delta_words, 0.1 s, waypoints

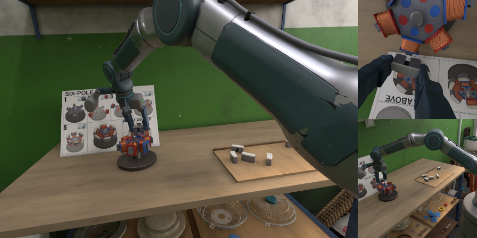R -199 230 739, 2 93 36, -100 0 5, 43. Base. Camera 344, -1 27 96, 100 5 0

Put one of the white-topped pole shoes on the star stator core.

R right 0 ccw 1 close 10 B500501500
